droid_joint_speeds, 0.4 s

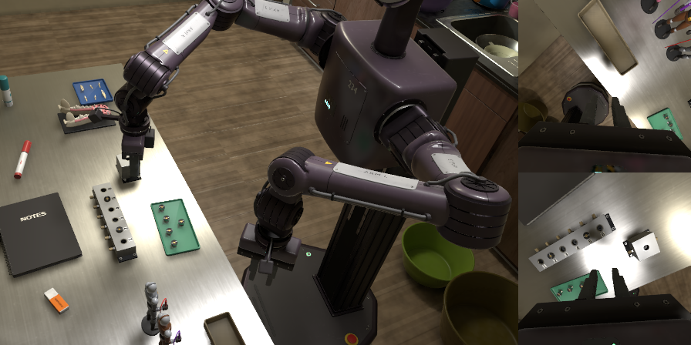R joints 105 11 -115 62 -76 23 157, 599 -92 113, 0 0 -100, -27 -96 0, 25. L joints 138 61 -138 119 -76 16 -163, 413 302 144, 0 0 -100, 82 -57 0, 25. Torso joints 698. Camera 746 836 1002, -34 -65 -68, -93 33 15

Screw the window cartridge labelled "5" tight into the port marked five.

done
